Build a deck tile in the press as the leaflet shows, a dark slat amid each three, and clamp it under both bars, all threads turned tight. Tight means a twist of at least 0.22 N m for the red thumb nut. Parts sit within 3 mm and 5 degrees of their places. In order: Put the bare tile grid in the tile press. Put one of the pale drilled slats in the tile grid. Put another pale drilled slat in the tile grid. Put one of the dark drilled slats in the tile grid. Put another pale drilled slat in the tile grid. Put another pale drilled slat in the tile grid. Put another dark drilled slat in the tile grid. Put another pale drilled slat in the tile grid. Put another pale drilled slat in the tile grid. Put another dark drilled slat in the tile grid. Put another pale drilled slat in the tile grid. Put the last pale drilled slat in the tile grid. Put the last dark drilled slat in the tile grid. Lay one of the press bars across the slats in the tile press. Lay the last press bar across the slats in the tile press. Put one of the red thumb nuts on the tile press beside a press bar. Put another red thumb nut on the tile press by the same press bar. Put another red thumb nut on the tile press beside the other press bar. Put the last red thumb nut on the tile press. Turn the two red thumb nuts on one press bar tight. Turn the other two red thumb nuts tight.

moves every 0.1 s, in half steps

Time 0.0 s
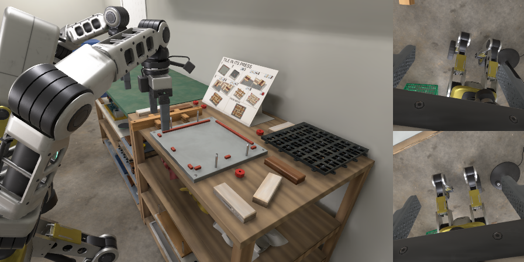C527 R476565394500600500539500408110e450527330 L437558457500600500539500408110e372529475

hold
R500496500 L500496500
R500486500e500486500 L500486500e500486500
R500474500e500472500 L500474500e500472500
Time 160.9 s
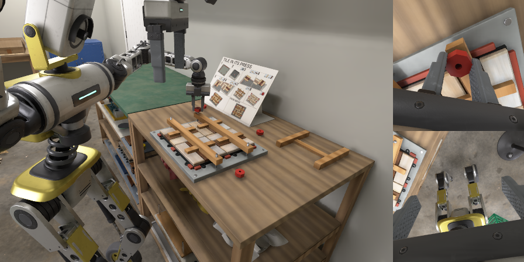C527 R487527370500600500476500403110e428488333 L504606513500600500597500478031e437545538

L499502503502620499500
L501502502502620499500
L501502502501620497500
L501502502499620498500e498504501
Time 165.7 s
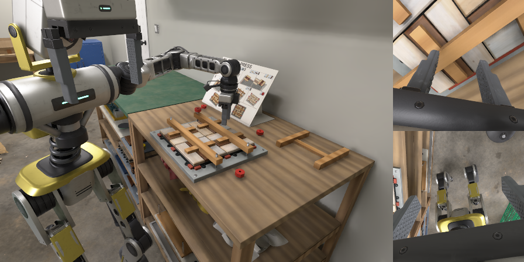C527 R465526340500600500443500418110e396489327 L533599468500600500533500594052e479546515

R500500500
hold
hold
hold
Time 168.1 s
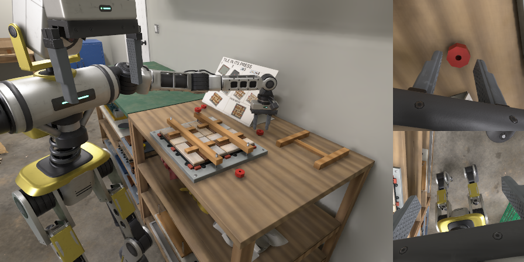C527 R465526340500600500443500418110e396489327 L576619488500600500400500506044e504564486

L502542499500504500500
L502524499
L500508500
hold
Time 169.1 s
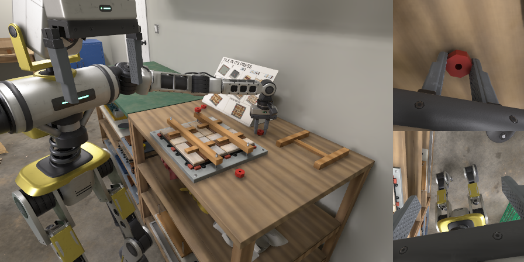C527 R465526340500600500443500418110e396489327 L577623488500600500400500507031e505566485

L500472500
L499440498500498500500e498474513
L495412491500484500500e499464517
L490400480500464500500
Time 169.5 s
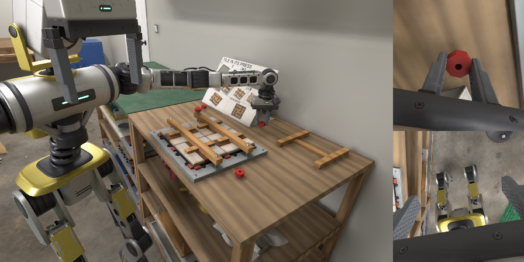C527 R465526340500600500443500418110e396489327 L576609487500600500400500498031e504561487

L483420465500434500500
L475450453500408500500
L473478448500396500500
L473494446498394501500
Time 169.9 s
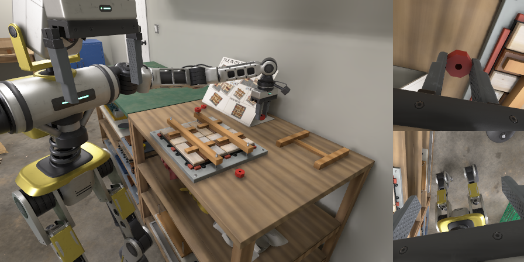C527 R465526340500600500443500418110e396489327 L571599476501600501423501436031e502560491

L473502446498396501500
L473502448498396501500
L473500446498394501500e497508503
L473500446500394500500e498506501
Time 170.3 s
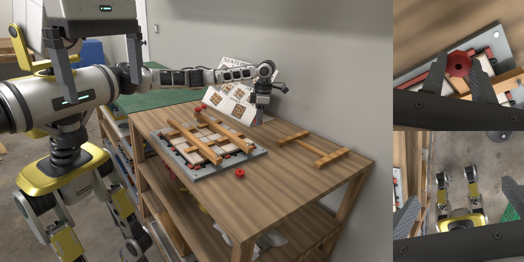C527 R465526340500600500443500418110e396489327 L565599465500600501491501400031e501562492

L473502448500394500500e499508498
L473502446498394501500e501508496
L473500446498394501500e503512491
L473500448500396500500
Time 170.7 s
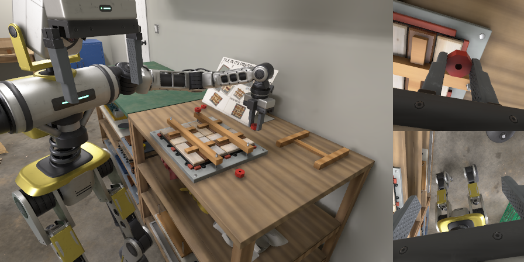C527 R465526340500600500443500418110e396489327 L559600453500600501564501424031e501564491

L473500448500396500500
L475500447499396498500e505508488
L474504451499398498500e505502490
L475506453500406500500e507502487
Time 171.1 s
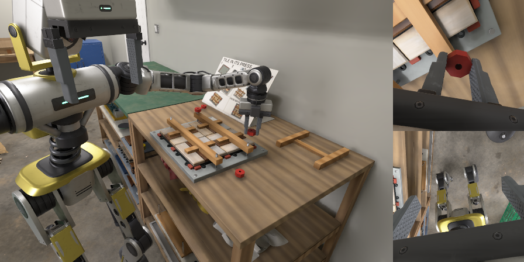C527 R465526340500600500443500418110e396488327 L553600442500600501599500489031e502566489

L482512464498426501500e505508488
L488514474498450501500
L494510487500474500500
hold
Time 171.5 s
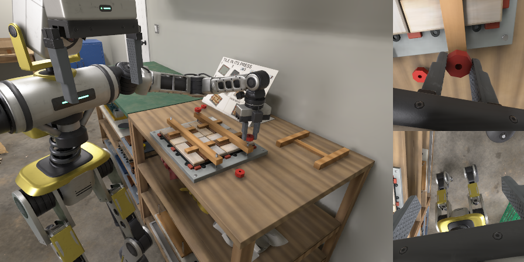C527 R465526340500600500443500418110e396488327 L551602437500600501598500521031e503568486

hold
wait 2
L499504503498500501500
L499510503
L498512501
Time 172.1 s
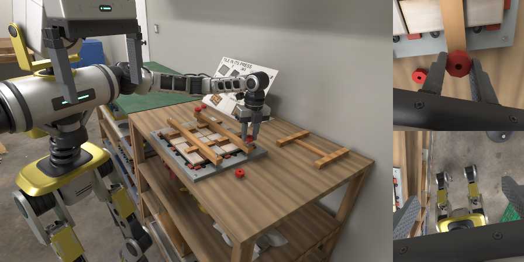C527 R465526340500600500443500418110e396488327 L551603437500600500598500521031e503568487

L500512500
L500512500
L500512500
L500508500
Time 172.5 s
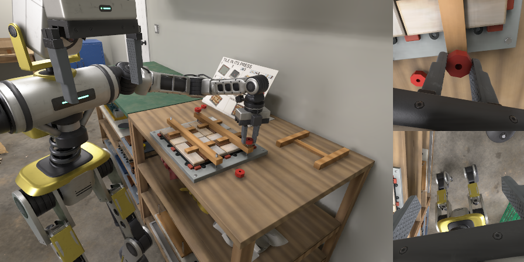C527 R465526340500600500443500418110e396488327 L551606437500600500598500521031e502569487

hold
hold
L501500502500548500500
L499500503500598500500
L499500503499618498500
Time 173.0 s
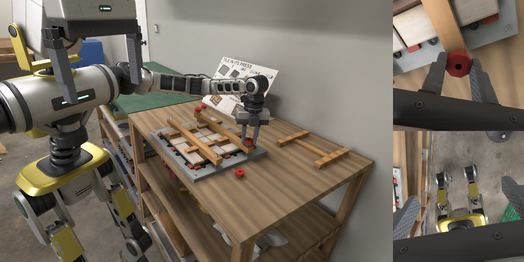C527 R465526340500600500443500418110e396488327 L551606437500600500600500496031e502569488

L501500502500620500500
L501500502500618500500
L501500502499618498500
L501500502500618500500
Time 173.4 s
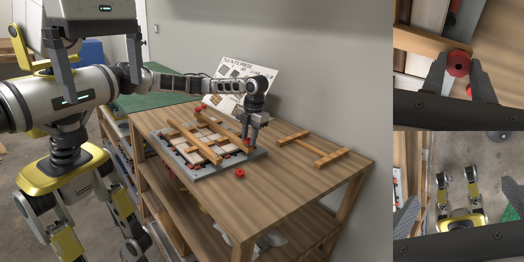C527 R465526340500600500443500418110e396488327 L551606437500600500551500414031e502568488

L501500502500618500500
L501500502500618500500e500486506
L501500502500618500500
L501500502500618500500
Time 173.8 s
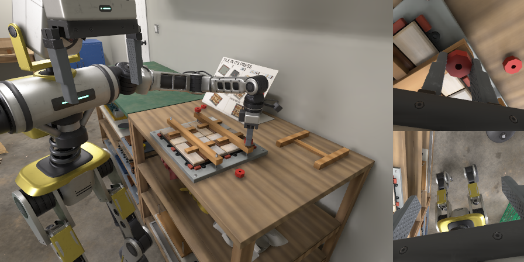C527 R465526340500600500443500418110e396489327 L551606437500600500466500406031e502566489

L501500502500620500500
L500500500500620500500
L500500500500618500500
L500500500500618500500
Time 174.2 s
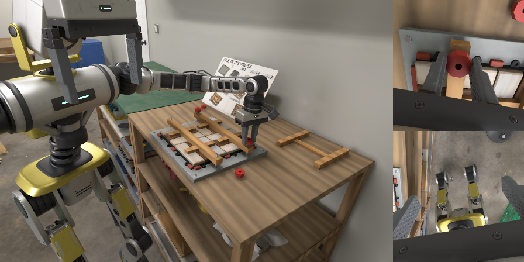C527 R465526340500600500443500418110e396489327 L551606437500600500405500468031e502565489

L500500500500618500500
L500500500500618500500
L500500500500618500500
L500500500500618500500
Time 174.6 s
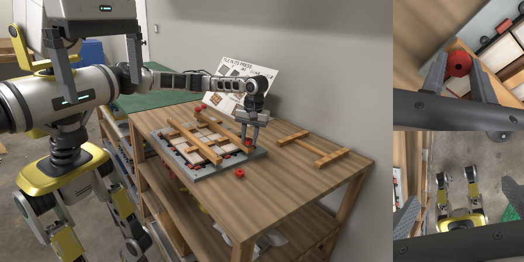C527 R465526340500600500443500418110e396489327 L551606437500600500410500543031e502565489

L498500501500618500500
L498500501500620500500e499490504
L498500501500620500500
L498500501500618500500
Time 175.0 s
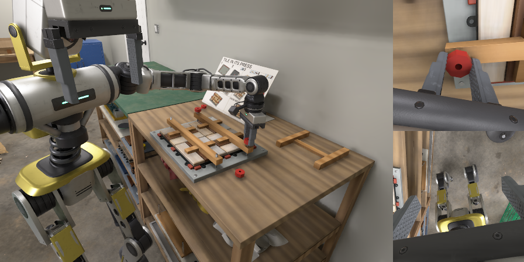C527 R465526340500600500443500418110e396488327 L551606437500600500488500599031e503563489

L498500501500610500515
L498500501500570500500
L500498500500526500500
hold
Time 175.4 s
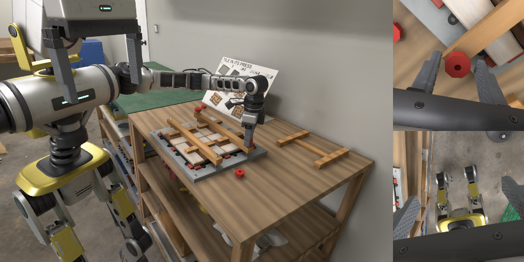C527 R465526340500600500443500418110e396488327 L551606438500600500540500592046e502563490

hold
L500500500
hold
hold
L499474496500494500500
